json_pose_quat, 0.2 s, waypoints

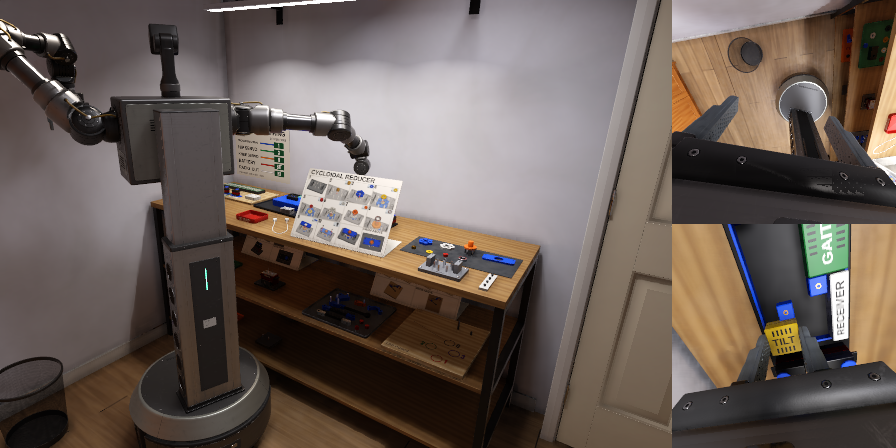R -2 -799 44, -1 0 -100, -36 93 1, 37. L 396 285 438, 0 0 -100, 0 -100 0, 110. Base. Camera -1528 410 639, 77 -54 -32, -57 -82 2
{"right": {"position": [-0.002, -0.799, 0.044], "rotation": [0.003, 0.185, -0.983, -0.003], "gripper": 0.037}, "left": {"position": [0.396, 0.285, 0.438], "rotation": [0.000, 1.000, 0.000, 0.000], "gripper": 0.110}, "base": [0.000, 0.000, 0.000]}

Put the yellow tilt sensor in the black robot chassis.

{"right": {"position": [-0.001, -0.799, 0.038], "rotation": [0.002, 0.185, -0.983, -0.002], "gripper": 0.026}}
